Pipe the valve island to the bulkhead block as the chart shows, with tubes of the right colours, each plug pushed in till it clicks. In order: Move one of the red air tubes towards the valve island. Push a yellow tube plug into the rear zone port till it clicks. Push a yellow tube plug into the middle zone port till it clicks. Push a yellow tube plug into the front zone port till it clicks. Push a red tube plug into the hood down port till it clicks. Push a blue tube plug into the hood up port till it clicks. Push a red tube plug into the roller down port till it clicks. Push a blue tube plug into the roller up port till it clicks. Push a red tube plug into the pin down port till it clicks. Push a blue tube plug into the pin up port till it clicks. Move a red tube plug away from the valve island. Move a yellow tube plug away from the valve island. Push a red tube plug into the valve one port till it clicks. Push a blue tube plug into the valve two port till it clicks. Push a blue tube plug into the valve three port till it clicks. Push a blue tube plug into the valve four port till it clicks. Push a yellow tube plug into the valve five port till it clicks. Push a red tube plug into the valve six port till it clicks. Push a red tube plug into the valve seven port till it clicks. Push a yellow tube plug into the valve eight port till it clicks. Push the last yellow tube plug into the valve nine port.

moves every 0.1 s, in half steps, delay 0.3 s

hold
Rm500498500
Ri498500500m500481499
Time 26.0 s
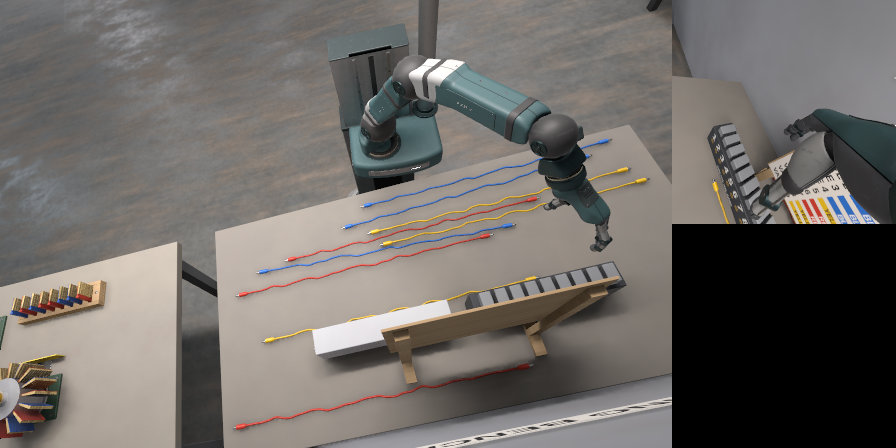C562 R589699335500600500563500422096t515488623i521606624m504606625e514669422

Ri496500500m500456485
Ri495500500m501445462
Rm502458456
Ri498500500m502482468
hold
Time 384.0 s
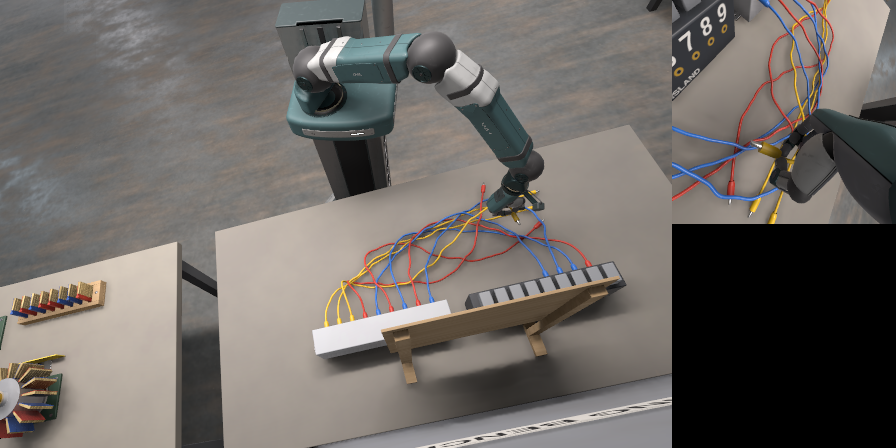C562 R583767382554584504416554501000t518534607i519551608m506545563e523645413

R497500495t501512494i502490493
R496500493t501513494i502489493 B502500501
Rt502514493i503487492 B505500502
Rt501512494i502489493 B506500504
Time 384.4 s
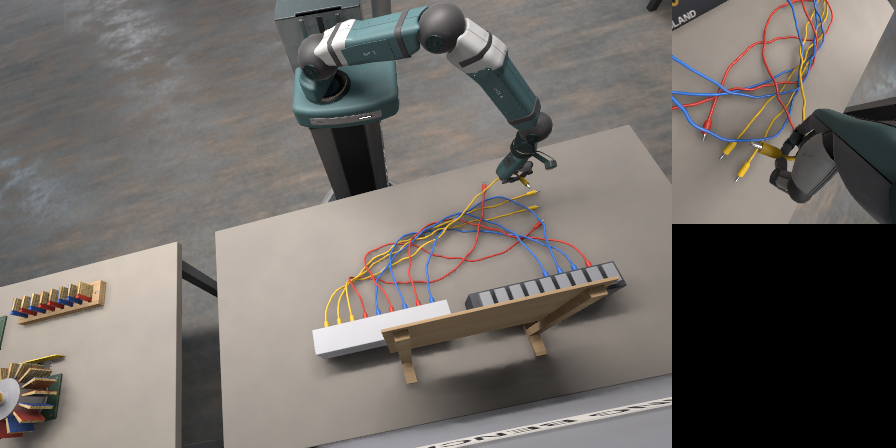C562 R592767406553584510416554491000t518535607i519551608m506545563e529645429

Rt501508496i501493496 B507500505
B508500506
B509500506
B510500507
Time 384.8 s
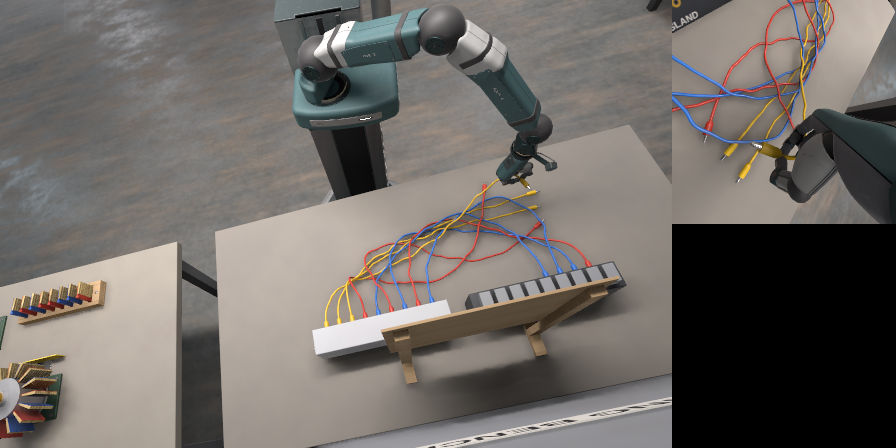C562 R592767404553584511416554491000t518535607i519551608m506545563e529645428

B510500507
B510500507
B510500506
B510500506
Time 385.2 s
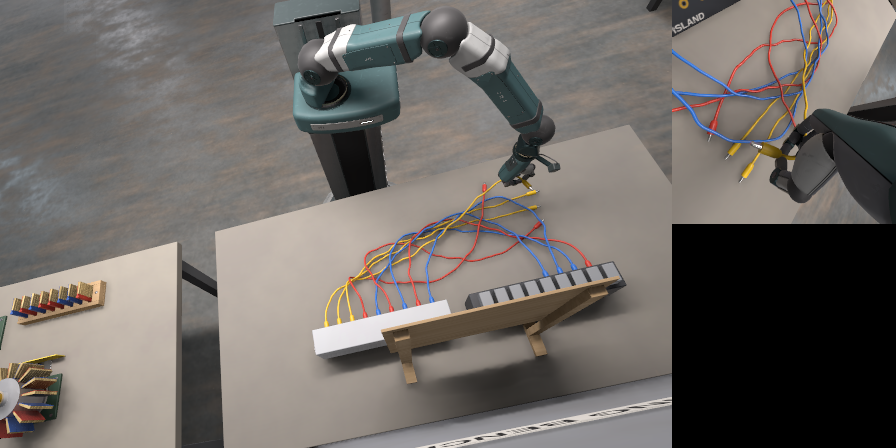C562 R593767403553584511417554490000t518535607i520551608m506545563e530645425

B509500506
B507500505
B506500504
Rt501510495i502491494 B504500503
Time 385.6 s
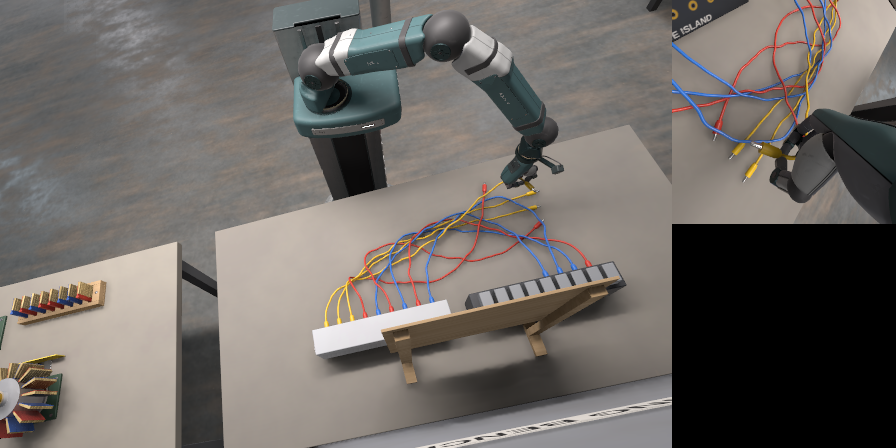C562 R594767401553584512417554488000t518535607i519551608m506545563e531645423

Rt501511494i502490493 B503500502
Rt501513493i502488492
Rt502514493i503487492
Rt502515492i503486491
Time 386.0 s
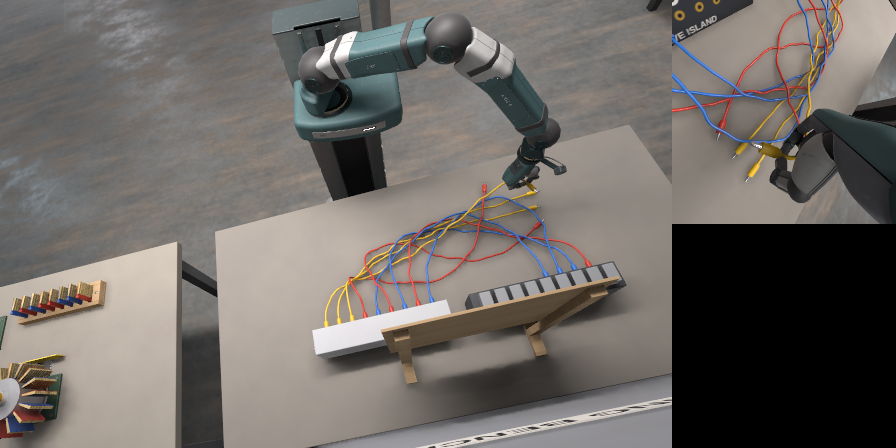C562 R595767400553584513417554487000t518535607i519551608m506545563e532645421

Ri503486490 B501500500
hold
B502500501
hold
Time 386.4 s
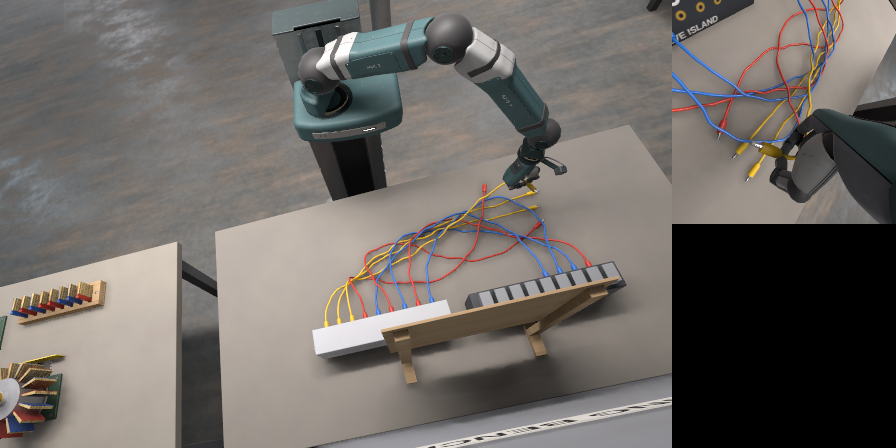C562 R596767400553584513417554487000t518535606i519551608m506545563e532645421

B503500502
B503500502
B503500503
B503500502
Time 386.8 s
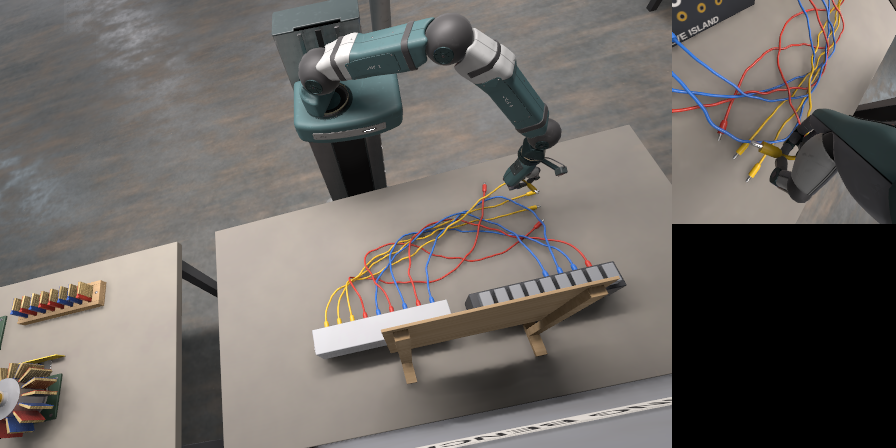C562 R596767400553584513417554487000t518535606i519551608m506545563e532645420

B504500503
B505500503
B505500503
B504500503
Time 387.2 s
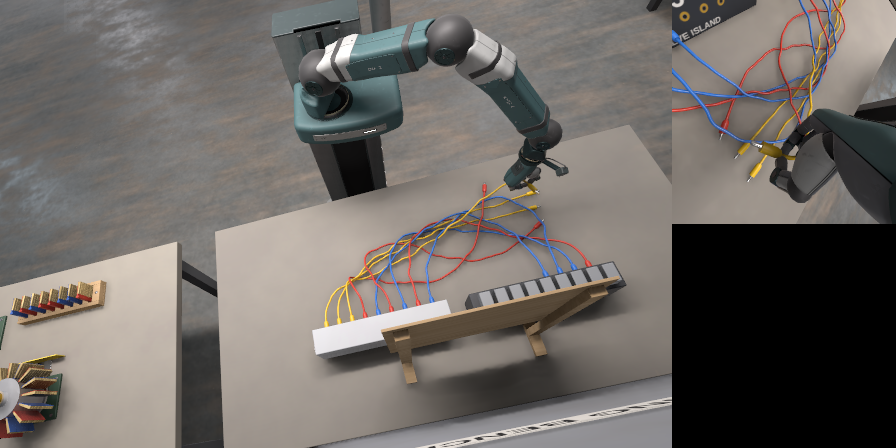C562 R596767399552584514417554486000t518535606i519551608m506545563e532645419

B504500503
B505500503
B506500503
B505500504
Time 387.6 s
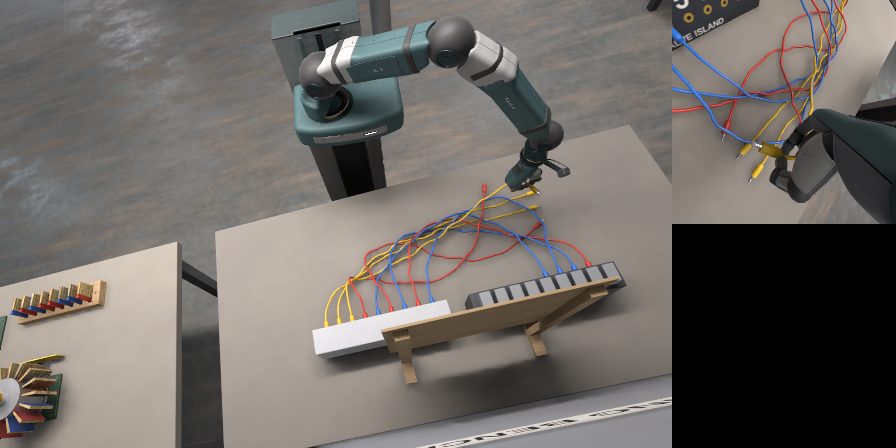C562 R597767399552584514417554485000t518535606i519551608m506545563e533645418

B505500504
Rt501513493i502488492 B505500504
Rt501509496i502492495 B506500503
Rt500508497i501493496 B506500503
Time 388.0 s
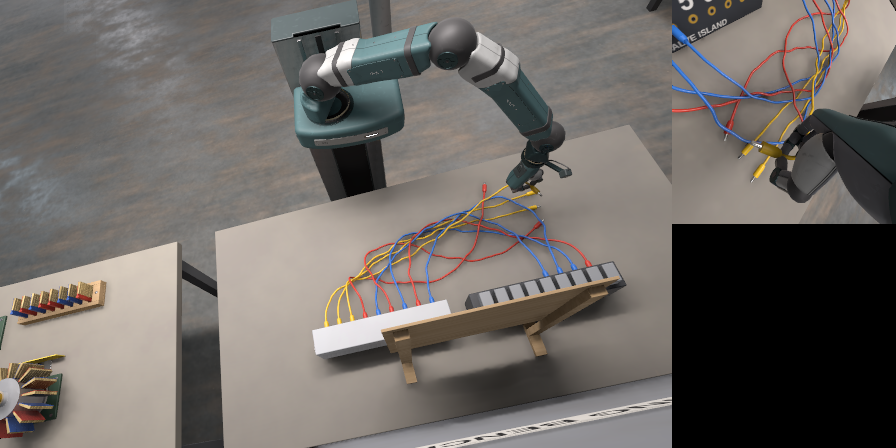C562 R597767398552584515417554485000t518535606i519551608m506545563e533645417

B506500503
B505500504
Rt501508496 B505500504
B505500504
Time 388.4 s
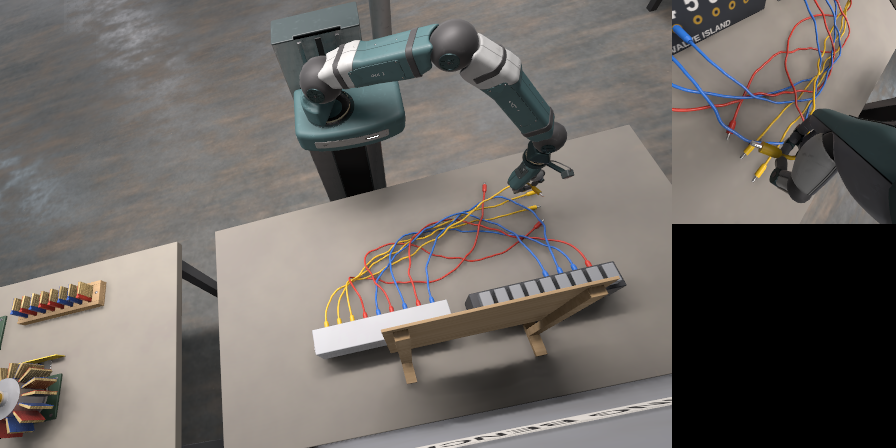C562 R598767397552584515417554484000t518535607i519551608m506545563e534645415

B505500503
B505500503
B505500503
B505500503
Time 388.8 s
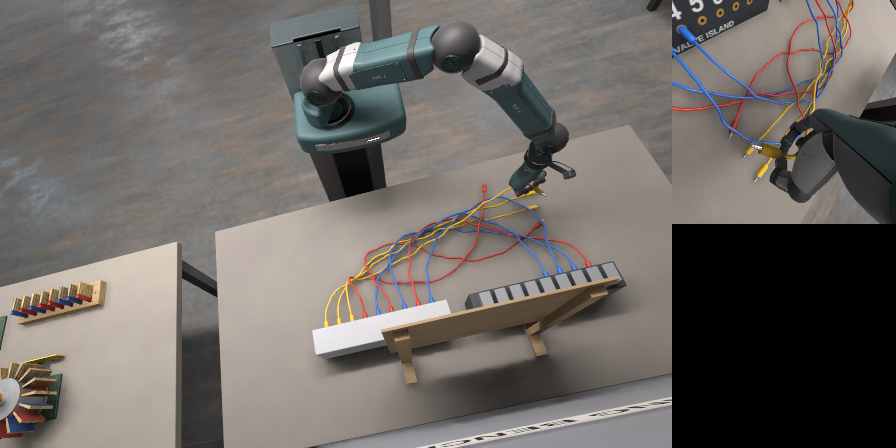C562 R599767396552584516418554483000t518535607i521551608m506545563e534645414

B505500503
B504500503
B504500503
B504500502
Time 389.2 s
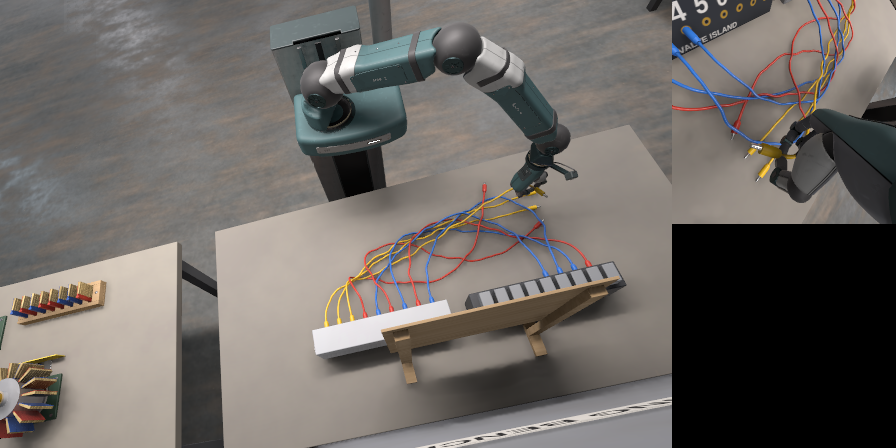C562 R600767395552584516418554482000t518535607i521551608m506545563e535645412

B503500502
B503500502
B503500502
hold
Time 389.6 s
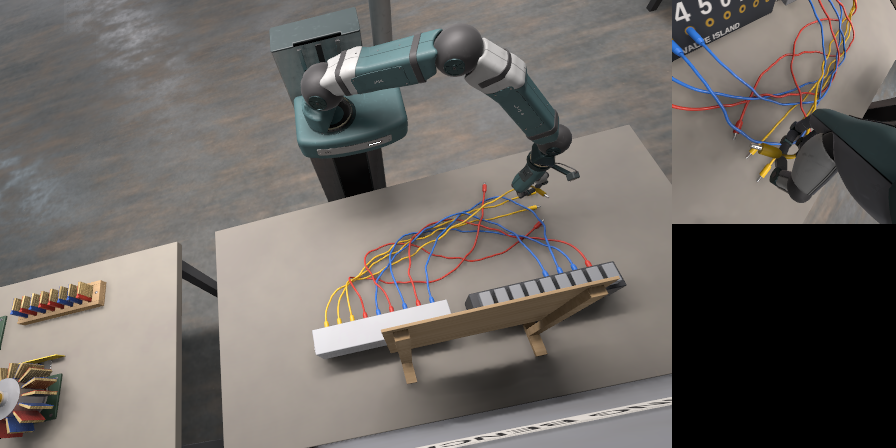C562 R600767395552584517418554481000t518535607i521551608m506545563e535645411

B502500501
hold
B501500501
hold
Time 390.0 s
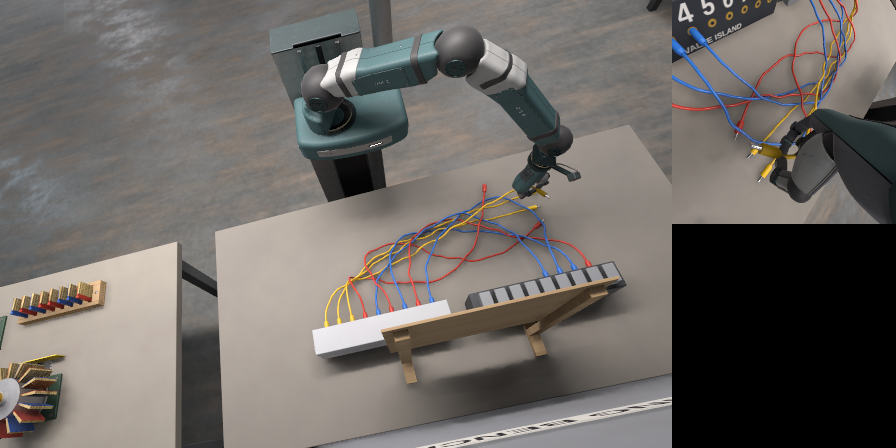C562 R601767394551584517418554481000t518535607i521551608m506545563e536645411

B501500500
hold
hold
hold
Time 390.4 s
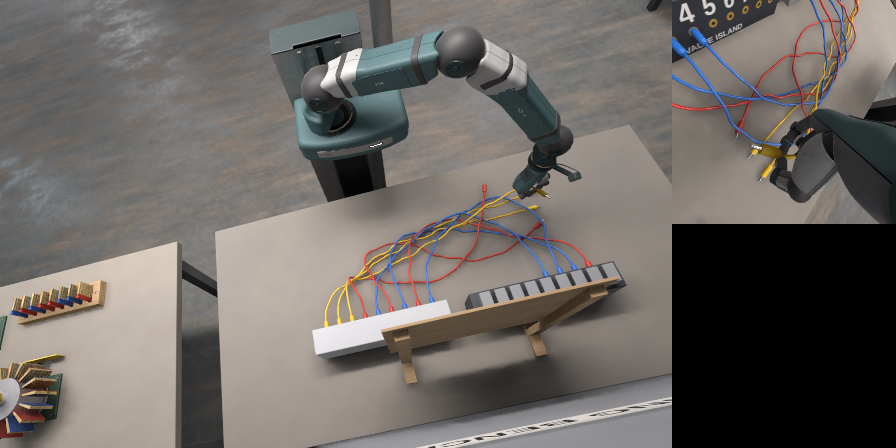C562 R601767394551584517418554481000t518535607i521551608m506545563e536645410

hold
R490500494501504502500
R480500484500506504500
R468500474502510508500
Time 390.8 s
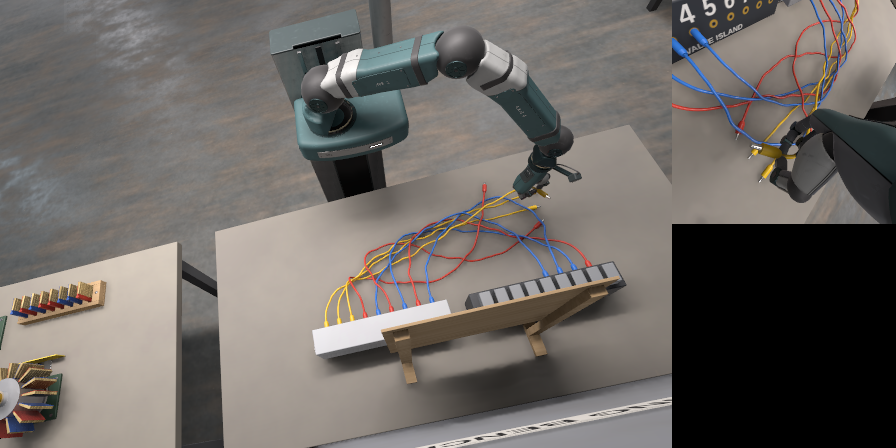C562 R601767394551584517418554481000t518535607i521551608m506545563e536645410

R459502468501514511500
R448510455503520514500
R441520443504524516500
R449538441503524514500
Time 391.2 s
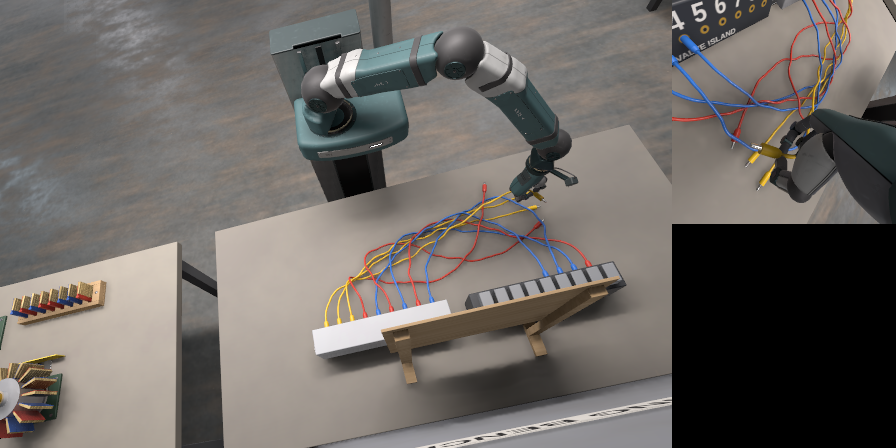C562 R597767391550585515416552485000t518535607i521551608m506545563e535644408

R465554444503522510500
R483564443502518508500i500492495
R498564442501514506500t501510495i500490494
R506546444501512502500t501512494i501489493
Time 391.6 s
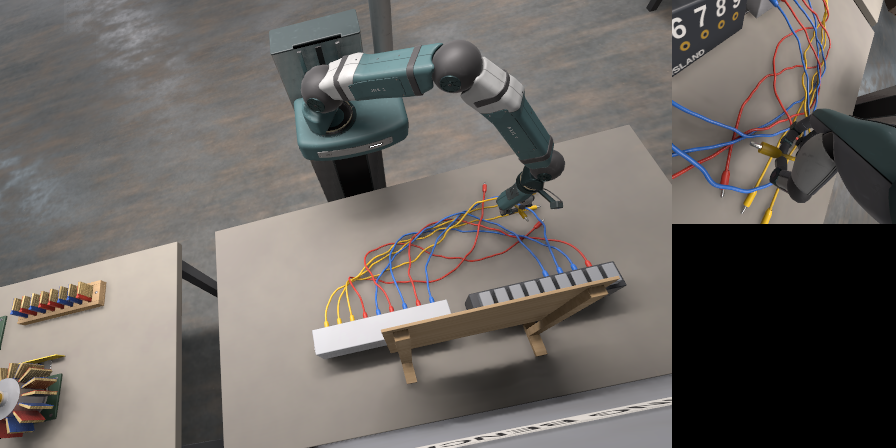C562 R586772379543590510410543500000t518535607i521551608m506545563e533647400

R509524450500510500500t502513493i503488492
R508510457499508498500t502514492i503487491
R508506464499506498500t502513493i503488492
R507502471t501512494i502489493
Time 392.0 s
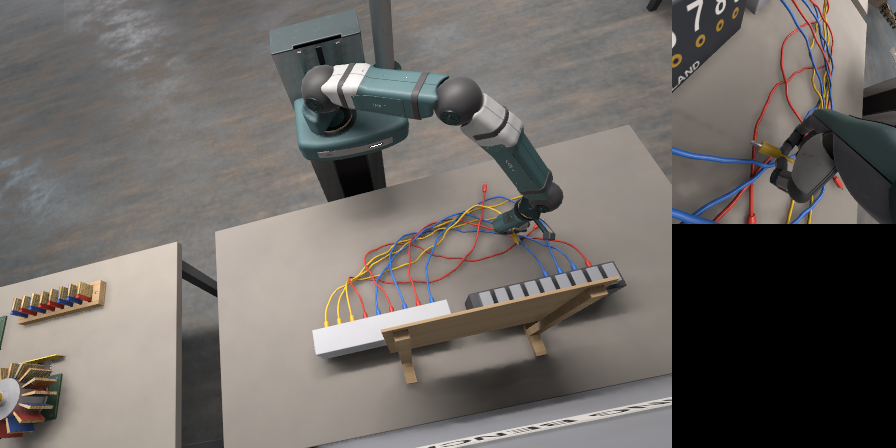C562 R584784367539592507408538511000t517535607i519551608m506545563e534662392

R506500481499502498500t501508497i502493496
hold
hold
hold
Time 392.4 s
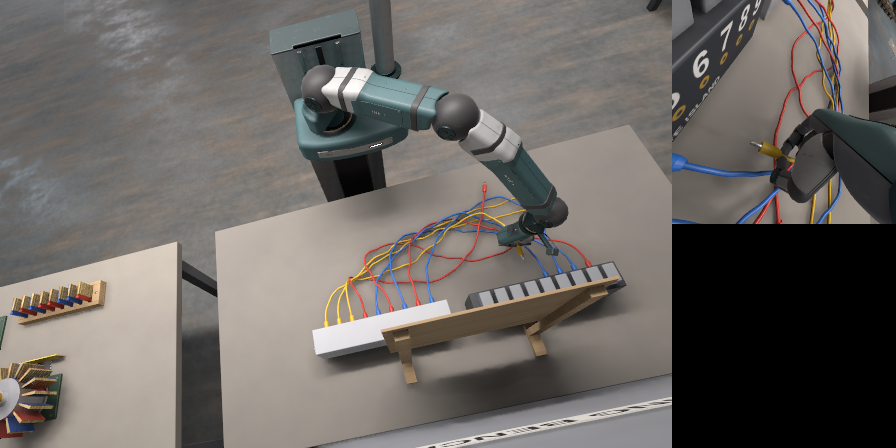C562 R585786358540592505409539515000t517535606i519551607m506545563e533668388

R500500500
hold
hold
hold
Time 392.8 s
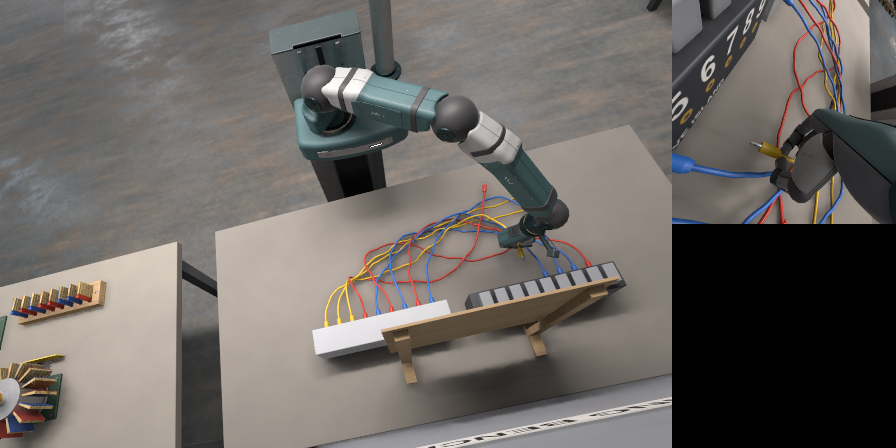C562 R586786357540591504409539515000t517535607i519551608m506545563e533669388

hold
hold
hold
hold
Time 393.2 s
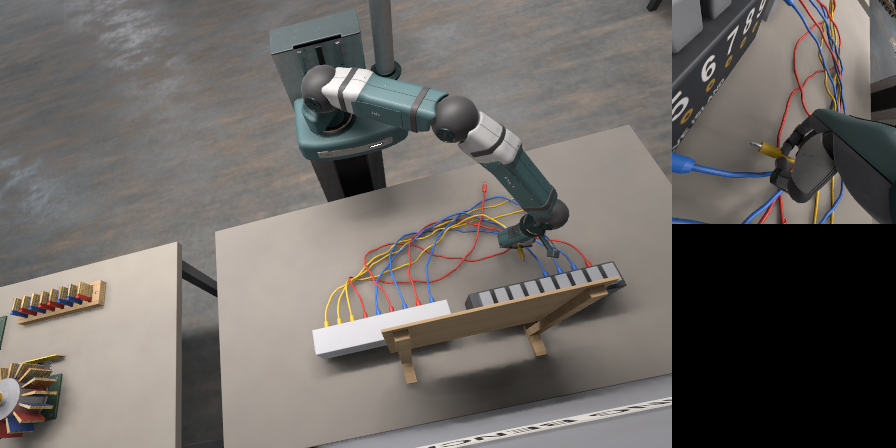C562 R586786357540591504409539515000t517535607i519551608m506545563e533669388

hold
hold
hold
hold
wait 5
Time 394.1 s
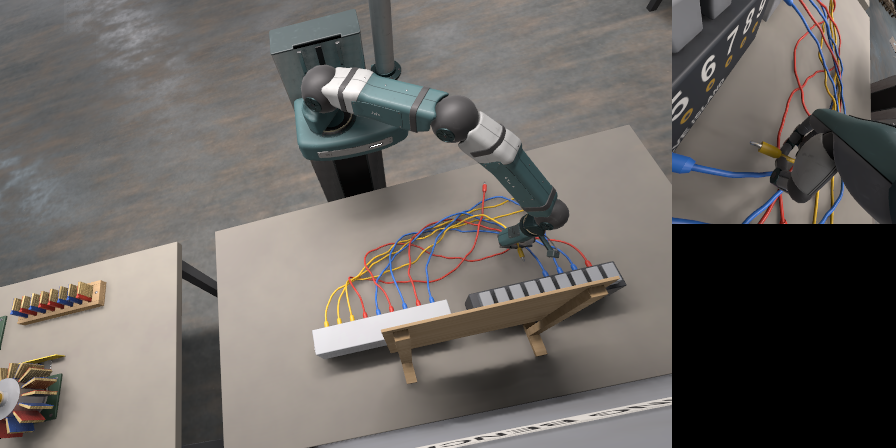C562 R586786357540591504409539515000t517535607i519551608m506545563e533669388

R501500493
R502500487499500498500
R503500480497500495500
R504500470495500491500
R506500453495500487500
R510500440494498485500
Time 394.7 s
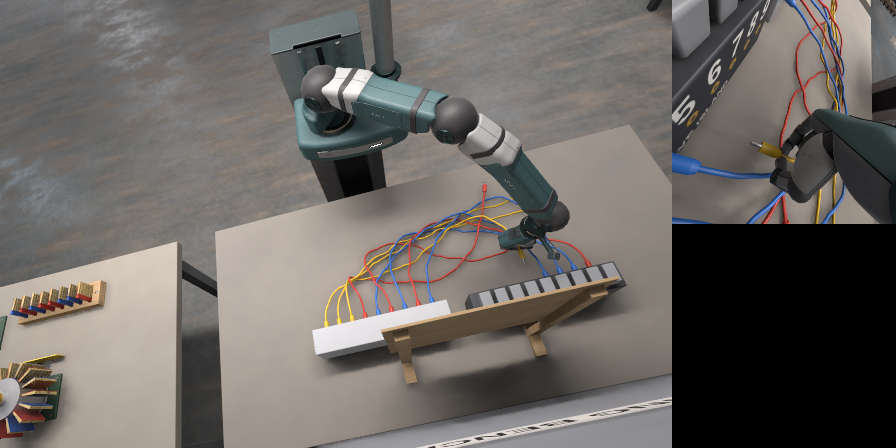C562 R586786355541591504410540515000t517535607i519551608m506545563e532669387

R509500450493498488500
R504502470495498491500
R504500482497500495500
R502500487498500496500
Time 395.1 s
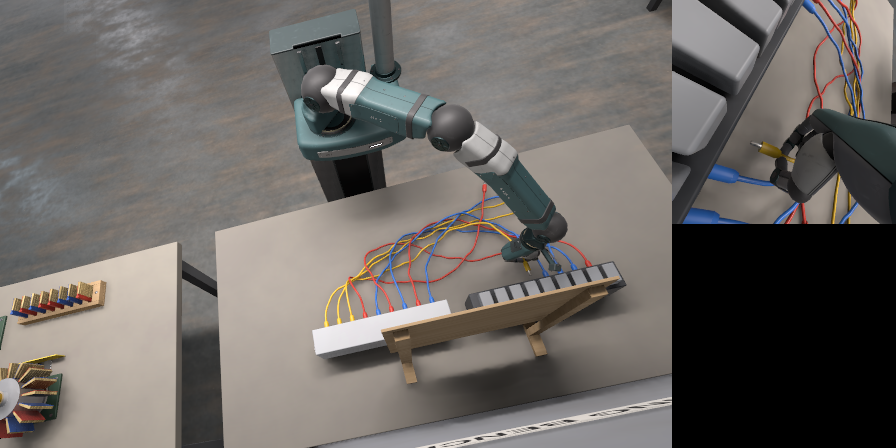C562 R588786345549587501414549513000t517535607i519551608m506545563e530670383

R501500490
R502500492
R502498492
R501498493
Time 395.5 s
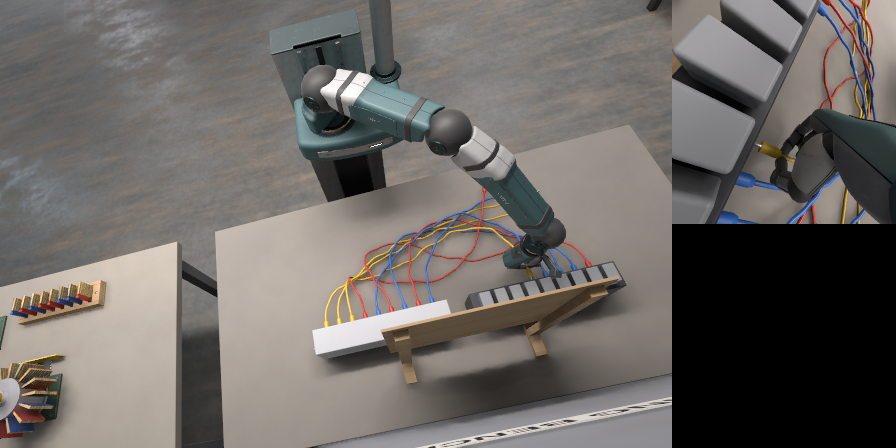C562 R589786341552585499415552511000t517535607i519551608m506545563e529672381

R501500493
R501500493
R501500493t501509496i502492495
Rt501510495i502490494
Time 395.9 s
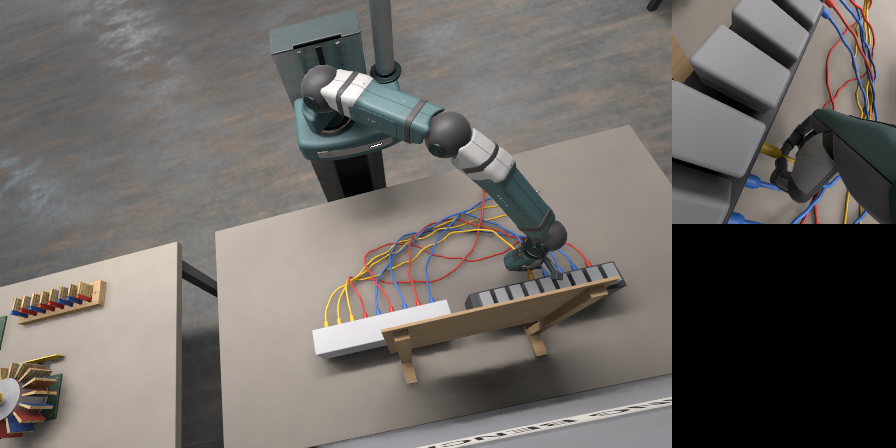C562 R589786339553585499415552511000t517535607i519551608m506545563e529673381

Rt502512494i503489493
Rt502513493i503488492
Rt502516491i503485490
R501500493t503520487i504482486
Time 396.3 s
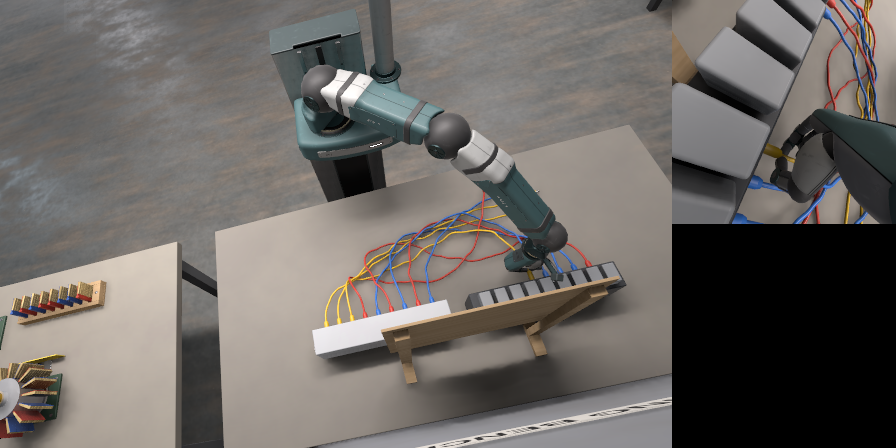C562 R589786339553585499416552511000t517535607i519551608m506545563e528674381

R502500487
R502498483
R502496483
R503496480499500498500
R504498477
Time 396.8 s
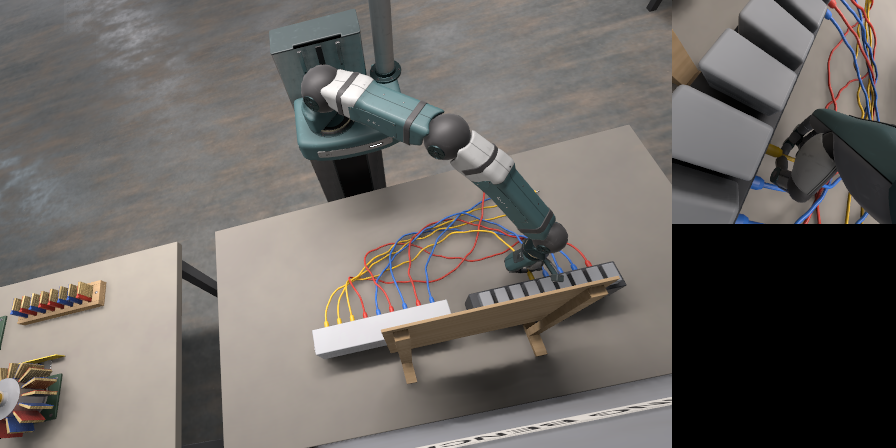C562 R590786338553585499416552511000t517536606i519551607m506545563e528675380

R504496475
R504496477
R502496478
Ri504481486
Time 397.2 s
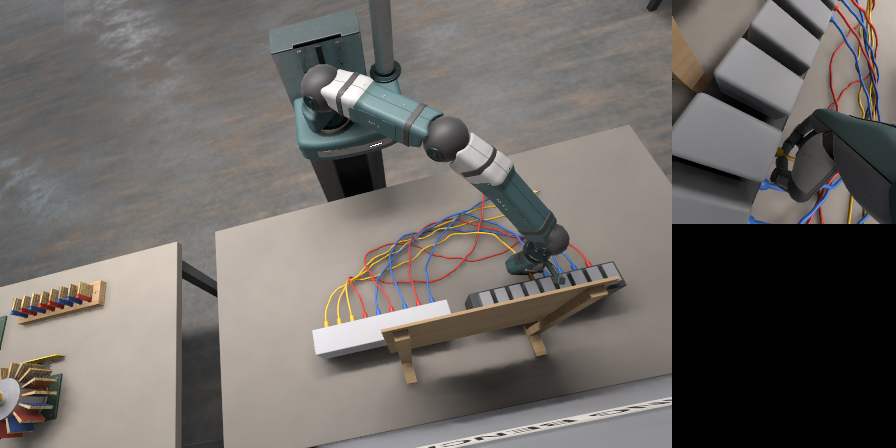C562 R590786336553585499416553511000t517536606i519551607m506545563e528676380

R499498487
R498498496
R496500505
R496500509
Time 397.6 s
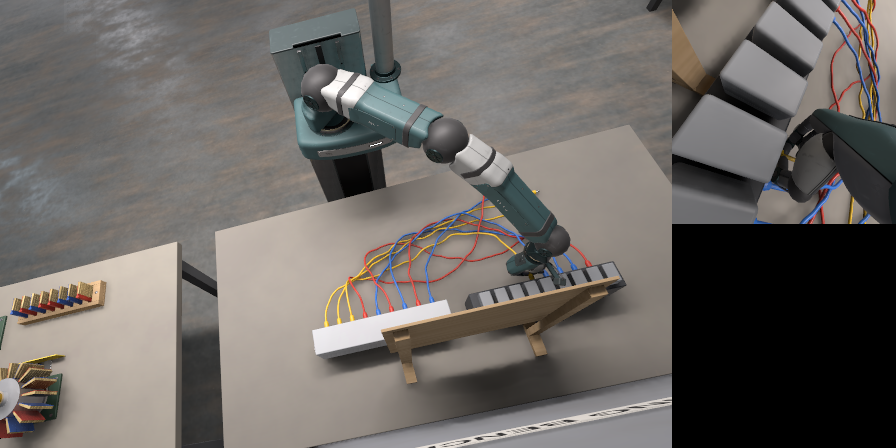C562 R590786336553585499416553511000t517536606i519551607m506545563e528677380

R495500507
R497500506t503518489i504483488
R498500505i504482487
Rt503520488
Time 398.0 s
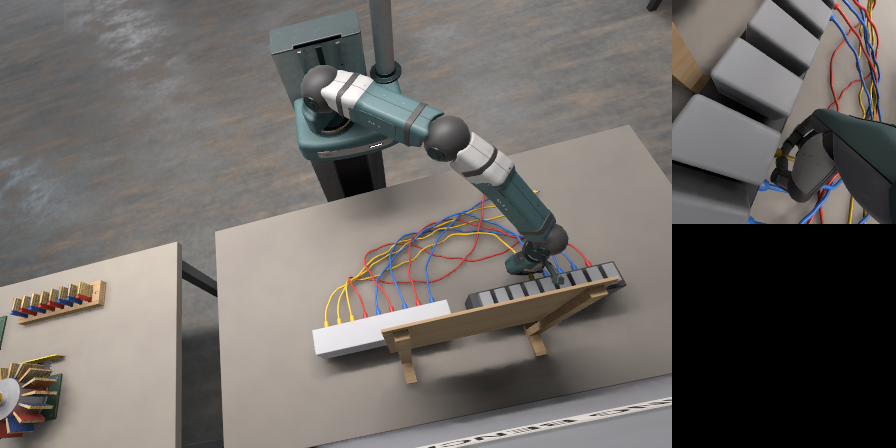C562 R590786337553585499416553511000t517536606i519551607m506545563e528674380

Rt503519488
Rt502514492i503488492m500500502
Rt501504498i500501498m500499507
Rt500497500i499510500
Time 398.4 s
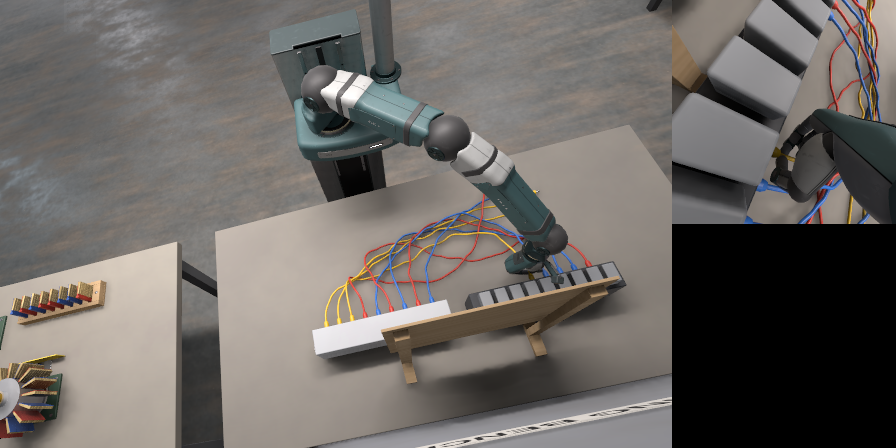C562 R590786337553585499416553511000t518536606i519551607m506545563e528674380

Rt500496501i498511501m500499509
R498500505t500496501i499511501
R499498498i499504501
hold
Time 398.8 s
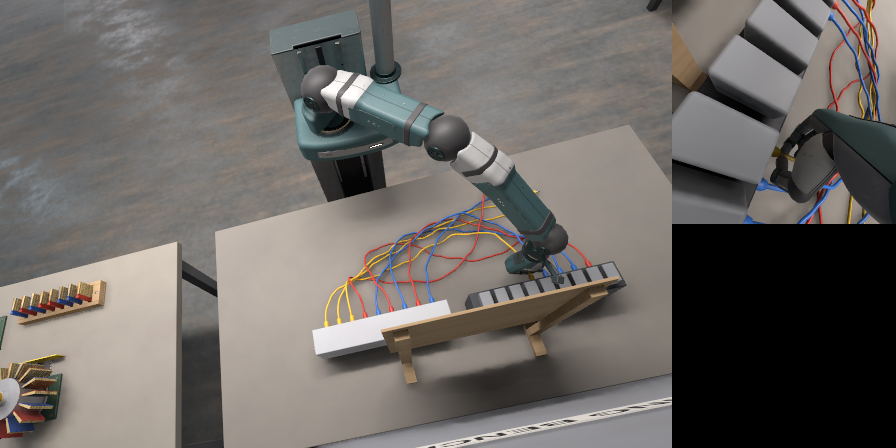C562 R590786337553585499416553511000t518535606i519554607m506543568e528674380

R497498499
R494486501t500501500i500499500
R488472502
R482456505499498498500
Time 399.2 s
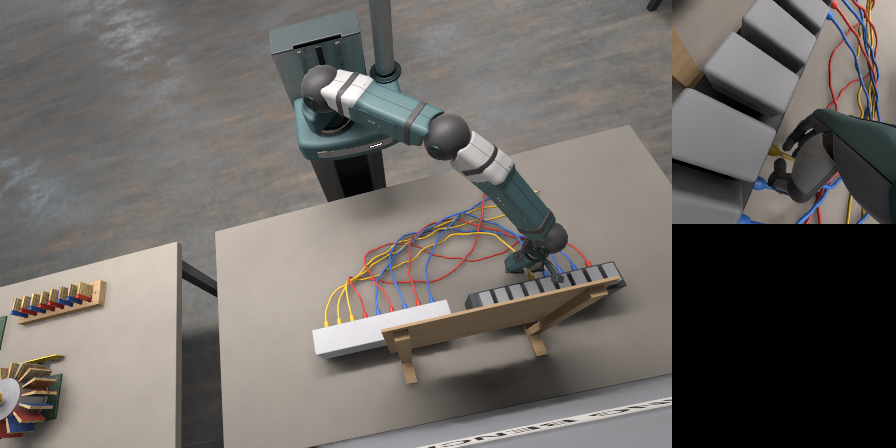C562 R590786338553585499416553511006t518532607i518563608m506543574e528674380

R481440511499492498500
R486424519497482495500
R492418527495472491500
R499434528494468489500
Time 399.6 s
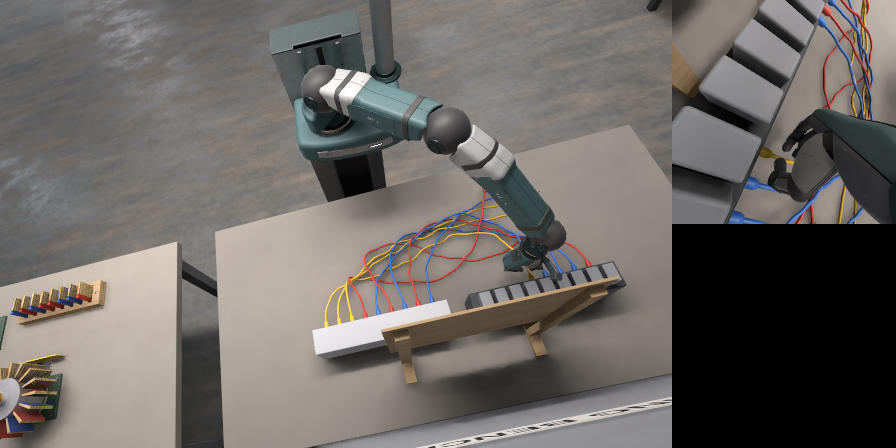C562 R587781338554584499416553510005t518532607i518562608m506543574e527666380

R505456522493466488500
R510476518492464489500
R511484517492464489500
R513490516490464490500
